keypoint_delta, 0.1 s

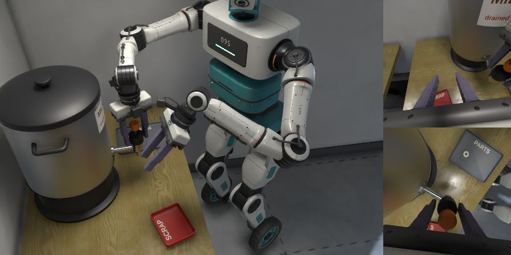R -206 884 963, 0 100 0, 82 0 58, 62. L -147 826 798, -61 77 -17, -27 0 96, 48. Base. Camera 1837, -1 66 75, 100 1 0

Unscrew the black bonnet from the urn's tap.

R501500500530500521468500477 L500500500 B500500500
